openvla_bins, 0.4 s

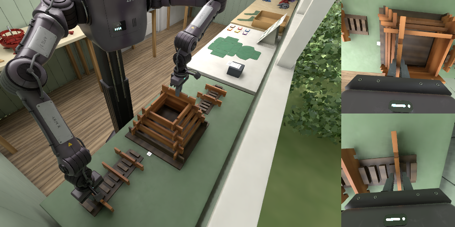R -331 354 752, -5 68 73, -54 60 -59, 22. L 42 -110 931, -5 68 73, -53 60 -60, 9. Base. Camera 850, 5 -68 -73

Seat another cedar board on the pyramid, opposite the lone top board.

127 130 130 129 128 128 1 127 135 135 128 128 128 1 128 128 128
